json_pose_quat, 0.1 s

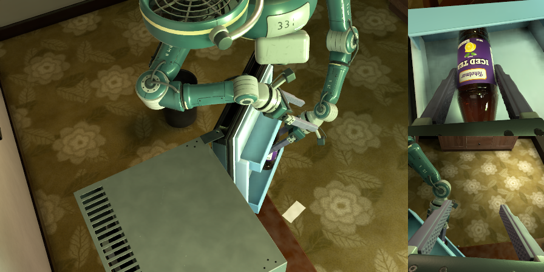R 294 -27 494, 12 73 -67, 99 -17 0, 80. L 137 -33 176, -28 -68 -68, 79 -57 24, 58. Camera 975 -575 1507, -58 22 -79, 42 91 -6
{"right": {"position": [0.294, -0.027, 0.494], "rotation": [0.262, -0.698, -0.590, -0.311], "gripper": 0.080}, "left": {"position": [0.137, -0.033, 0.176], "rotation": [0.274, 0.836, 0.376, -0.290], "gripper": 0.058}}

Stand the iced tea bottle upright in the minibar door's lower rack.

{"left": {"position": [0.133, -0.029, 0.174], "rotation": [0.229, 0.814, 0.437, -0.306], "gripper": 0.049}}
